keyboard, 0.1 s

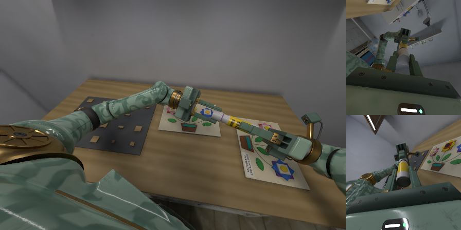R 206 278 201, -85 0 53, 38 70 61, 29. L 134 280 245, 86 0 -51, 36 -71 60, 30. Base. Head 32 49. Camera 483, 0 75 66, 100 0 0

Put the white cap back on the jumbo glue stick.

R> a4 f1 w2 x10 L> x10
